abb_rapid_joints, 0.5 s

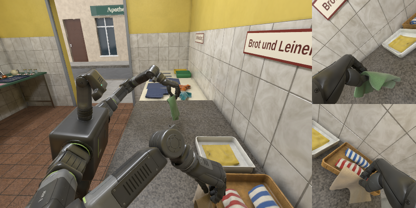R joints 144 65 -111 109 -101 73 -130, 538 -327 178, 14 -2 -99, 98 -10 14, 0, tips 16 36 124, 21 51 126, 5 50 125, -13 47 122, -27 49 109. L joints 129 70 -84 109 84 -73 32, 526 310 223, 24 -4 -97, -96 17 -24, 0, tips 15 -38 125, 22 -52 126, 4 -52 126, -13 -47 122, -27 -49 109. Torso joints 171. Base. Camera 377 -637 604, 2 91 -41, 100 -3 -3
T_ROB_R: MoveAbsJ [144.2,65.5,-110.7,108.8,-101.0,72.7,-130.1], vmax, fine, tool0;
T_ROB_R: g_MoveTo 0.0;
T_ROB_R: Set_thumb [15.9,35.6,124.3];
T_ROB_R: Set_index [20.9,50.8,125.8];
T_ROB_R: Set_middle [5.0,50.2,125.2];
T_ROB_R: Set_ring [-13.1,46.8,121.9];
T_ROB_R: Set_little [-27.1,48.9,109.3];
T_ROB_L: MoveAbsJ [128.5,69.5,-84.2,108.5,83.6,-73.4,31.9], vmax, fine, tool0;
T_ROB_L: g_MoveTo 0.0;
T_ROB_L: Set_thumb [15.0,-37.6,124.7];
T_ROB_L: Set_index [21.7,-51.7,126.1];
T_ROB_L: Set_middle [3.5,-52.2,125.8];
T_ROB_L: Set_ring [-13.2,-47.3,121.9];
T_ROB_L: Set_little [-27.1,-49.2,109.3];
Set_torso [171.3];
Set_base [0.0,0.0,0.0];

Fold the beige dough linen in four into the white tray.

T_ROB_R: Set_thumb [19.7,71.0,106.5];
T_ROB_R: Set_index [18.8,29.1,115.3];
T_ROB_R: Set_middle [5.0,40.2,119.9];
T_ROB_R: Set_ring [-13.0,46.4,121.7];
T_ROB_R: Set_little [-27.0,48.8,109.3];
T_ROB_L: MoveAbsJ [128.5,69.8,-84.1,108.5,83.7,-73.4,31.6], vmax, fine, tool0;
T_ROB_L: g_MoveTo 0.4;
T_ROB_L: Set_thumb [20.1,-74.1,105.9];
T_ROB_L: Set_index [19.3,-31.1,116.5];
T_ROB_L: Set_middle [4.4,-42.5,120.2];
T_ROB_L: Set_ring [-12.9,-46.4,121.5];
T_ROB_L: Set_little [-27.0,-49.2,109.3];
Set_base [0.0,0.1,0.0];
